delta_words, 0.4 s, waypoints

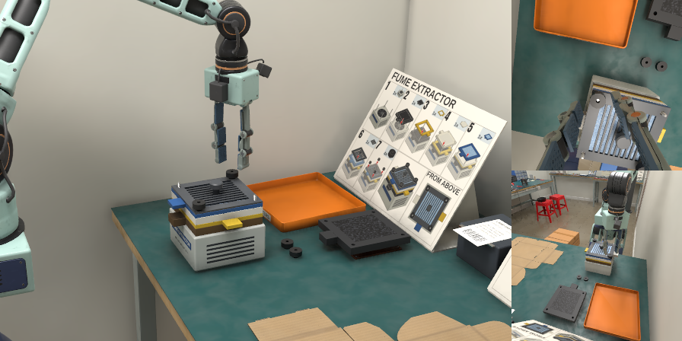R -42 628 1594, 0 100 1, 80 0 -60, 46. Base. Camera 806, 0 38 92, 100 -1 0

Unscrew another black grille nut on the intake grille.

R right 1 down 21 near 2 tipaway 0 B500500500
